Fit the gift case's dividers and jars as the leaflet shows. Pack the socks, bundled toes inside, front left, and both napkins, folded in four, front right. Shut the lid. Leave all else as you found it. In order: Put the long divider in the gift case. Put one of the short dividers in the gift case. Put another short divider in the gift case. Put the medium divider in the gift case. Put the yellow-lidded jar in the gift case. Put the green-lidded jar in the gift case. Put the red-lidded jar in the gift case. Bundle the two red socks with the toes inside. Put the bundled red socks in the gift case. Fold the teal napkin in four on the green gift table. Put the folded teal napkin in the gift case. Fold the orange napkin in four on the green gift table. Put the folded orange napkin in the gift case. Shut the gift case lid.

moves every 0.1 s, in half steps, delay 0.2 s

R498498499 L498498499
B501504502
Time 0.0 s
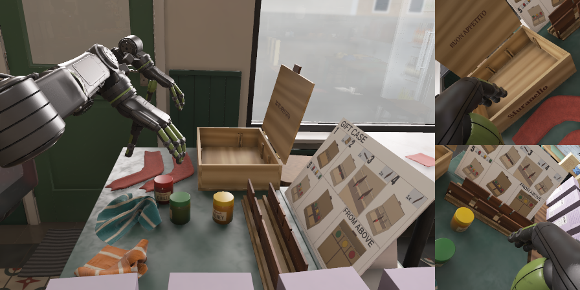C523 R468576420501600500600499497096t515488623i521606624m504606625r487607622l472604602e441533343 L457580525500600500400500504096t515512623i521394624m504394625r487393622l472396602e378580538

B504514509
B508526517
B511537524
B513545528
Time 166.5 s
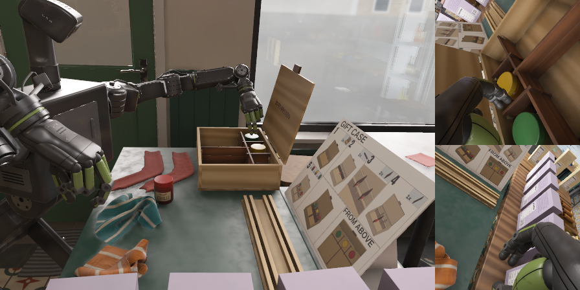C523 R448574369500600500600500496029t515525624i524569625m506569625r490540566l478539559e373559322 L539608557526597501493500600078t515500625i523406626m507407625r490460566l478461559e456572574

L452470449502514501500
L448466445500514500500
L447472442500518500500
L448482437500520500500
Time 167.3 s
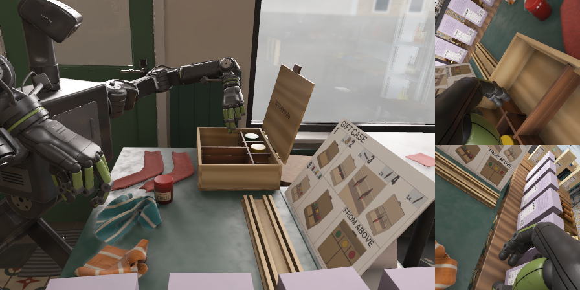C523 R448574369500600500600500496029t515525624i524569625m506569625r490540566l478539559e373559322 L519599534526597496518499598084t515503624i523404625m507404625r490460566l478461559e446568579

L450498434498526499500
L450498434499526502500
L450500434499524502500
L450500434499524502500
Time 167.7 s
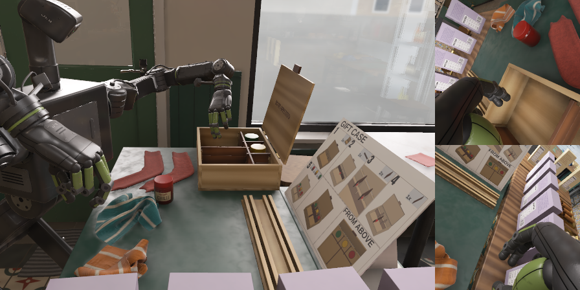C523 R448574369500600500600500496029t515525624i524569625m506569625r490540566l478539559e373559322 L507599519525596491536499593084t515503624i523404625m507404625r490460566l478461559e444568579

L451498432500524500500
L449498431500524500500
L450498434500524500500
L450500434499526502500
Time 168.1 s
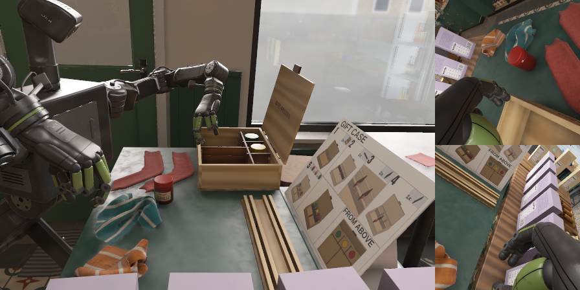C523 R448574368500600500600500496029t515525624i524569625m506569625r490540566l478539559e373559322 L496599504523597487553499585084t515503624i523404625m507404625r490460566l478461559e448569578

L450500434499526502500e541506481
L450498434500524500500e547504476
L452498435500524500500e550506471
L450500434499524502500
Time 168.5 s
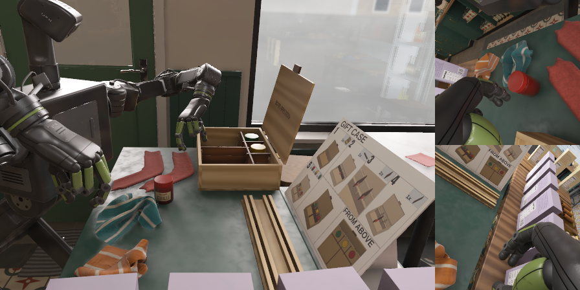C523 R448574368500600500600500496029t515525624i524569625m506569625r490540566l478539559e372559322 L484599489519597483568499573084t515503624i523404625m507404625r490460566l478461559e456571574

L450502434499522502500
L452508438500520500500
L457520446498514499500
L462530456
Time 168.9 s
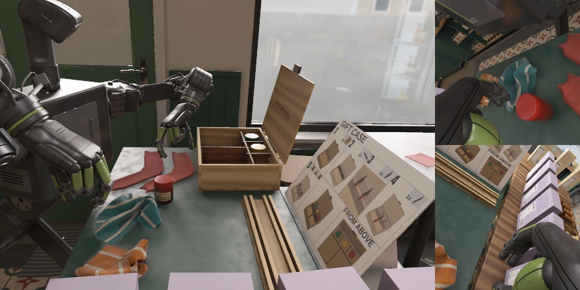C523 R448574368500600500600500496029t515525624i524569625m506569625r490540566l478539559e373559322 L473599475516597480580499560084t515503624i523404625m507404625r490460566l478461559e468573566

L472526470499502502500
L481518481
L491510492
hold
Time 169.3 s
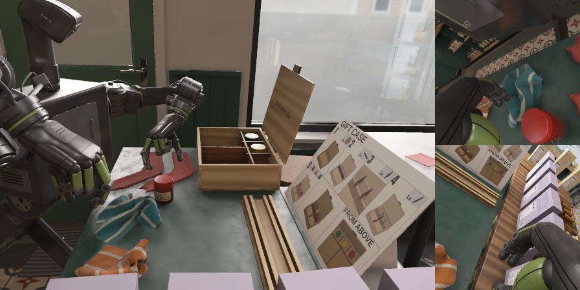C523 R448574368500600500600500496029t515525624i524569625m506569625r490540566l478539559e373559322 L466605466515597479583500556084t515503624i523404625m507404625r490460566l478461559e475576559

hold
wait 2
L501500503
L502500504
hold
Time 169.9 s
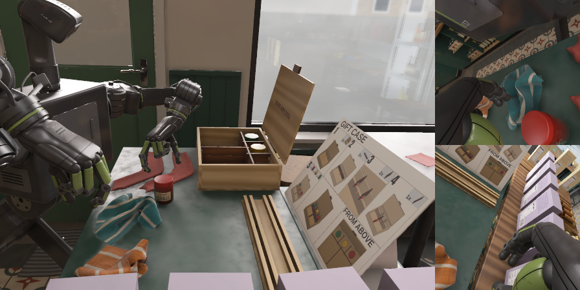C523 R448574368500600500600500496029t515525624i524569625m506569625r490540566l478539559e373559322 L465606465515597479583500556084t515503624i523404625m507404625r490460566l478461559e476576558

hold
hold
L500508500t500495500i500505500m500505500
L500518500
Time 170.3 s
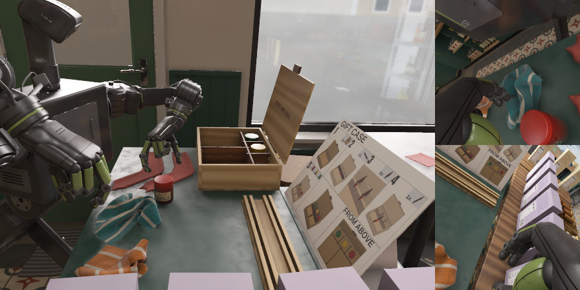C523 R448574368500600500600500496029t515525624i524569625m506569625r490540566l478539559e373559322 L465606466515597479583500556084t515503624i523404625m507404625r490460566l478461559e475576559

L499530502t500495500i500505500m500505500
L498540503t500499500i501500500m500501500
L496546502t500492500i500504500m500504500r500500499
L496544502t500499500i501500500m500501500r500500499
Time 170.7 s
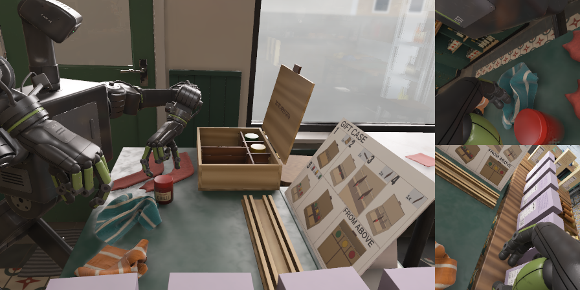C523 R448574368500600500600500496029t515525624i524569625m506569625r490540566l478539559e373559322 L465611466514597479583500556073t515498624i523409625m507409625r490460566l478461559e475578559

L499534502t500492500i500505500m500505500r500500499
L499520502t500502500i500499500m500499500r500500501l501500501
L500508500i500499500m500499500r500500501
hold
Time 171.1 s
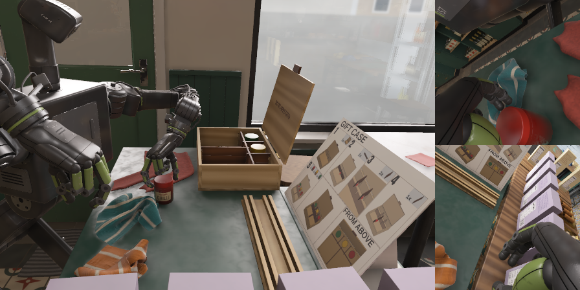C523 R448574368500600500600500496029t515525624i524569625m506569625r490540566l478539559e373559322 L464620466514597479583500556065t515492625i524412626m507413625r490460565l478461559e473581561

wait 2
Lt500496500i500505500m500505500
hold
Lt500496500i500504500m500505500
Lt500496500i500505500m500505500
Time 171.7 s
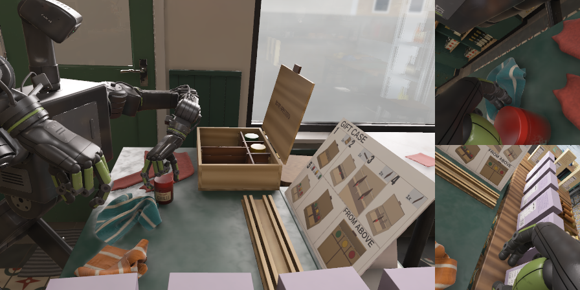C523 R448574368500600500600500496029t515525624i524569625m506569625r490540566l478539559e373559322 L464620466515597479583500556068t515495625i524412626m507412625r490460566l479461560e473582561

Lt500496500i500505500m500505500
Lt500496500i500505500m500505500
Lt500496500i500505500m500505500
Lt500501500i500505500m499500500
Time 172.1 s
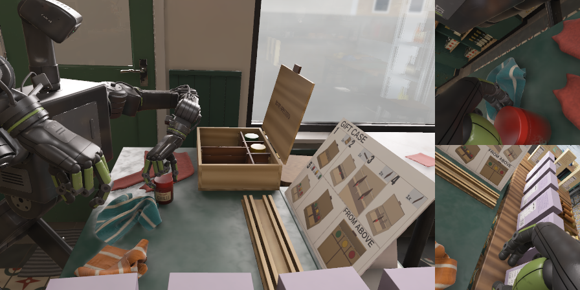C523 R448574368500600500600500496029t515525624i524569625m506569625r490540566l478539559e373559322 L464620466515597479583500556056t515489625i524419626m507419625r490460566l479461560e473582561

Lt500492499i499504499m500504499r500500499l500500499
Lt501481498i499507499m500508498r500500497l500500497
Lt502472495i499511498m500512497
Lt502474495i499512498r500500497l501500497
Lt502473495i498515498m500515497r500500497
Lr500500497l501500498
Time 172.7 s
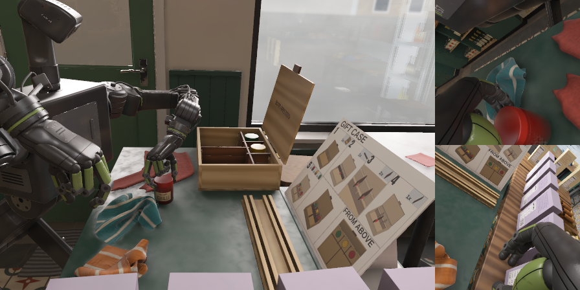C523 R448574368500600500600500496029t515525624i524569625m506569625r490540566l478539559e373559322 L464620466515597479583500556050t515486624i524422625m506422625r490460564l479461557e473582561

Lr500500497l500500498
hold
Lr500499497l500500498
L500496500
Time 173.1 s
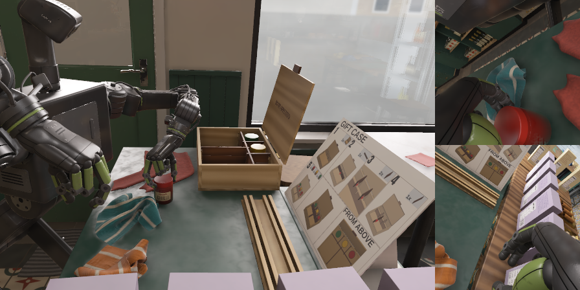C523 R448574368500600500600500496029t515525624i524569625m506569625r490540566l478539559e373559322 L464620466515597479583500556049t516486625i524422626m506422625r490460560l479460554e473582561

L500486500e503488499
L500470500r499499498l500499499
L499454502
L499440502
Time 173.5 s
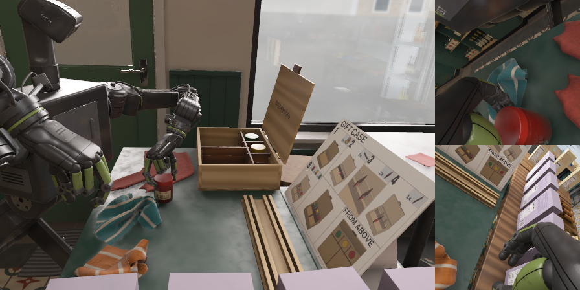C523 R448574368500600500600500496029t515525624i524569625m506569625r490540566l478539559e373559322 L464618466515597479583500556049t516487625i524422626m506423626r490459558l479460553e473581561

L500430500t501473494r500499499l500499499
L501430498
L503434502500498500500
L510442507500494500500
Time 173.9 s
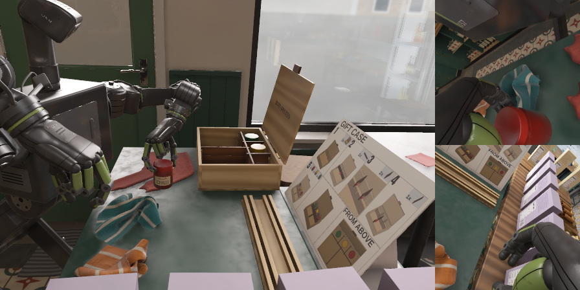C523 R448574368500600500600500496029t515525624i524569625m506569625r490540566l478539559e373559322 L464605466515597479583500556049t516487625i524422626m506423626r490458556l478459551e475577559

L521456511500490500500
L533470515500486500500
L545484519500482500500
L551492524500478500500
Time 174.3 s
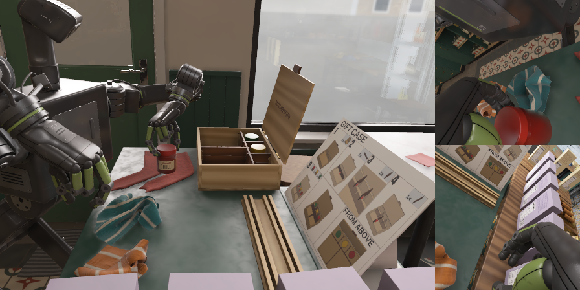C523 R448574368500600500600500496029t515525624i524569625m506569625r490540566l478539559e373559322 L468595468516597480579500561049t516487624i524422626m506423626r490458556l478459551e476573559

L555496526500476500500
L556498524500476500500e478492524
L556498524501476498500
L556498524501476498500
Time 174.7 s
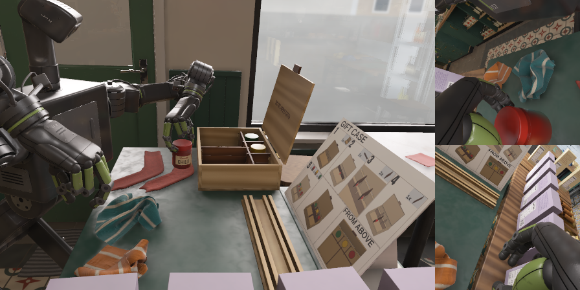C523 R448574368500600500600500496029t515525624i524569625m506569625r490540566l478539559e373559322 L480593473519597482568500573049t516487624i524422626m506423626r490458556l478459551e471572563

L556498524500476500500
L556498524500476500500
L555496526500476500500
L553496525501476498500
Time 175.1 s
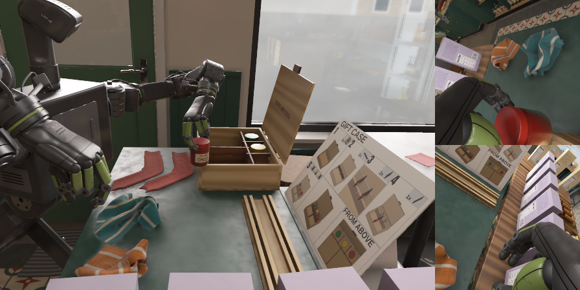C523 R448574368500600500600500496029t515525624i524569625m506569625r490540566l478539559e373559322 L493594478522597487553500585049t516487624i524422626m506423626r490458556l478459551e468571566

L554496523501476498500
L557498523498476499500
L556498524498476499500
L556496524500476500500
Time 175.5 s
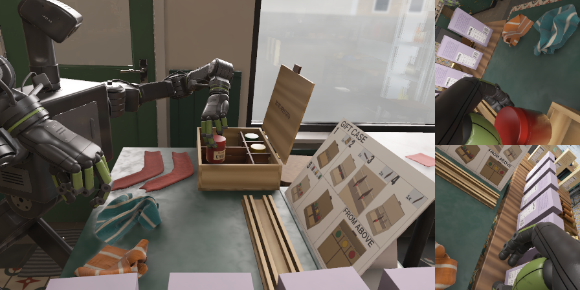C523 R448574368500600500600500496029t515525624i524569625m506569625r490540566l478539559e373559322 L504593483524597491539499592049t516487624i524422626m506423626r490458556l478459551e467571567

L556496524501476498500
L554496523501476498500
L554496523500476500500
L554498523500476500500
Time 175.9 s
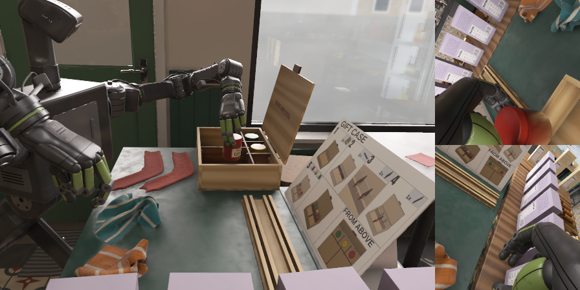C523 R448574368500600500600500496029t515525624i524569625m506569625r490540566l478539559e373559322 L518594490525597495519500598049t516487624i524422626m506423626r490458556l478459551e467571567

L554498523501476498500
L556498524501478498500
L555500526500482500500
L551506524500488500500e510496492
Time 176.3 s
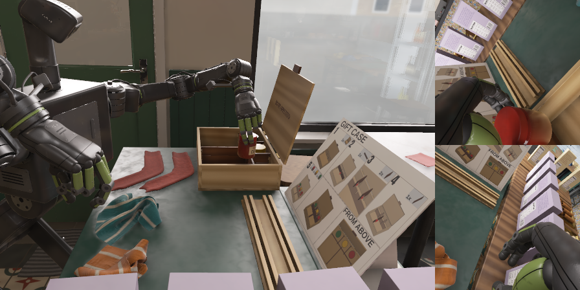C523 R448574368500600500600500496029t515525624i524569625m506569625r490540566l478539559e373559322 L531594495526597500501500600049t516487624i524422626m506423626r490458556l478459551e469572565

L549510524501494498500
L539508521
L525506514
L513502509
